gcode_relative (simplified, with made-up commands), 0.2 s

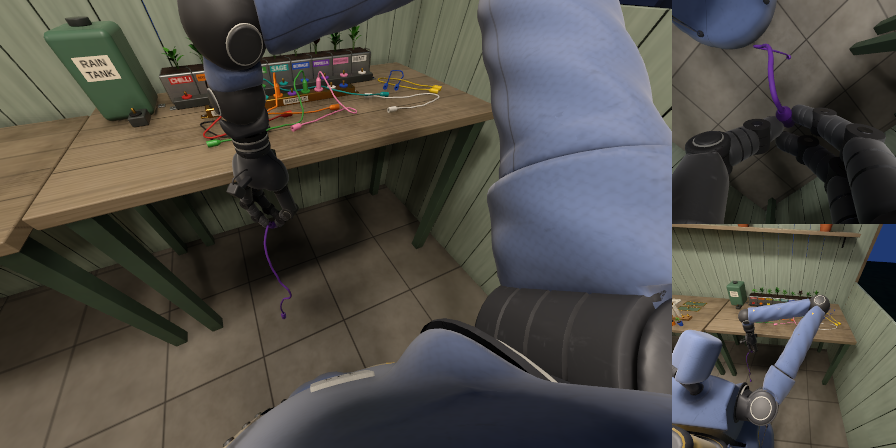R 515 -44 771, 0 0 -100, 71 70 0, 0, tips 0 -12 176, 15 16 178, -15 2 174. Base. Camera 127 -35 1159, 61 -26 -75, -40 -92 0

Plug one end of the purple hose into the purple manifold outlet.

G4 P0
